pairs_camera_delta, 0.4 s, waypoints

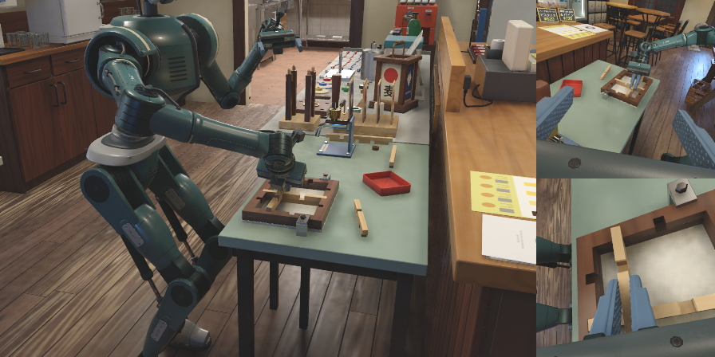R 41 17 1336, 9 38 92, 95 24 -20, 11. L 43 -411 1679, 13 55 -82, -99 12 -7, 110. Base. Camera 552, 0 -93 -37

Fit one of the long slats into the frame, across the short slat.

R: position x=-1 y=+4 z=+2 rotation rx=-2.1 ry=+2.6 rz=-6.1 grip=-11 | L: position x=+1 y=+0 z=+0 rotation rx=+0.0 ry=+0.0 rz=+0.1 | base forward=+0 left=+0 turn_left=+0.0
